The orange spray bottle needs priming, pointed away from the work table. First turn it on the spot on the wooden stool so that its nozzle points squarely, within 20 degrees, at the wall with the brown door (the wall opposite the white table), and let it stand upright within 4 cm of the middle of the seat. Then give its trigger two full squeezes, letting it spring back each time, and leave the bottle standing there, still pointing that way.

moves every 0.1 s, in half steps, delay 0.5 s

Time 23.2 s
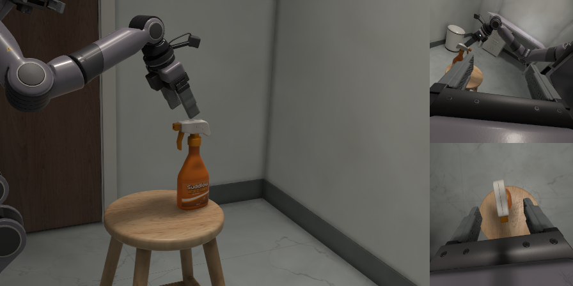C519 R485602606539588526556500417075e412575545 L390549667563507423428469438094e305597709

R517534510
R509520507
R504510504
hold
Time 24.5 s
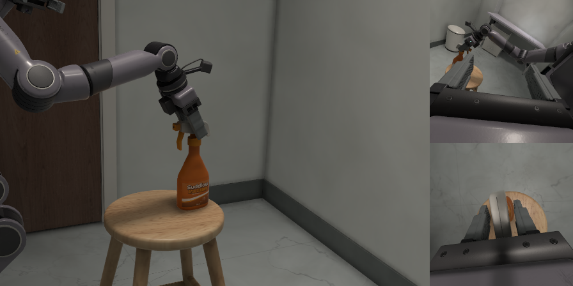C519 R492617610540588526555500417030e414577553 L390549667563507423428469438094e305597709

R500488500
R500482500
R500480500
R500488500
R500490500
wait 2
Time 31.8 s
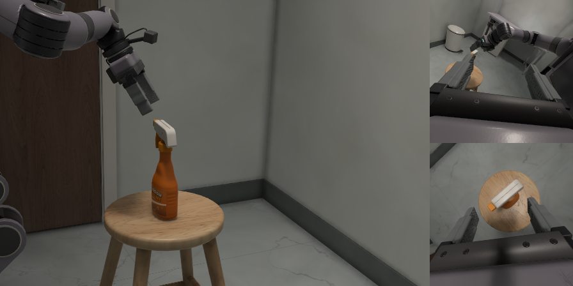C519 R465600602552585499499500400088e423546532 L390549667563507423428469438094e305597709

R489514491505464487500
R489516491507466487500
R489520489510468485500
R489522489512470483500
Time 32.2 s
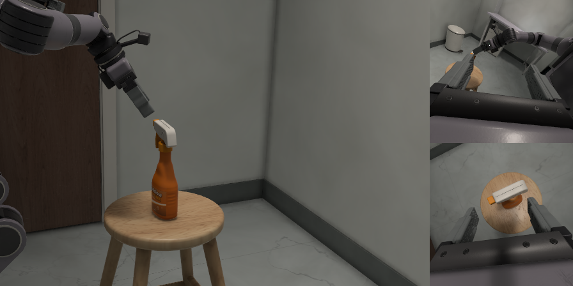C519 R462600601554583515526500403088e417543523 L390549667563507423428469438094e305597709

R493516495509480489500
R496510498505490493500e485508492
R500506498504496496500e483518492
R498508500504494496500e481524494
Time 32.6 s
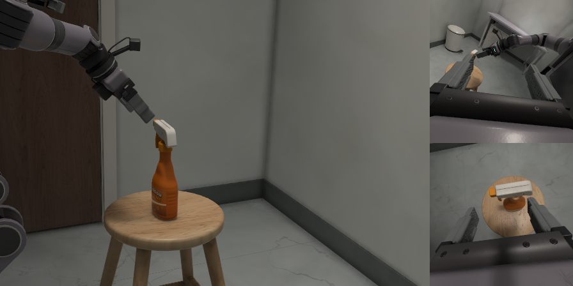C519 R460604599555577532551500414088e410539515 L390549667563507423428469438094e305597709

R497506508506494495500e477534495
R496508502504496496500e473536493
R501508490504498496500e467532490
R503506488504498496500e471524491
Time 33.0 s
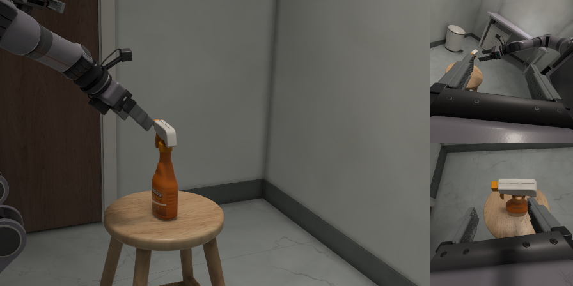C519 R458607598555569546564500423088e405538511 L390549667563507423428469438094e305597709

R499508492504496496500e477518495
R500506496504496496500e481514496
R500514498509496491500e458546499
R500524496514496484500e430576502
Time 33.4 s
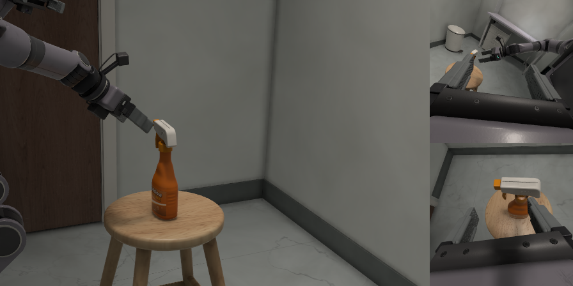C519 R457609598556566550567500426088e400544510 L390549667563507423428469438094e305597709

R501530488518498480500e415584510
R507530489521502475500e410588526
R509532491523508475500e412592542
R509532493523512475500
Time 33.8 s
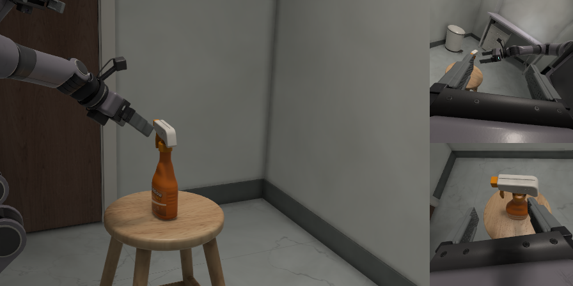C519 R457610596556563554569500427088e395548508 L390549667563507423428470438094e305597709

R512530497521516473500
R514526498519520474500
R514522500517522476500e458560573
R512520501516520478500
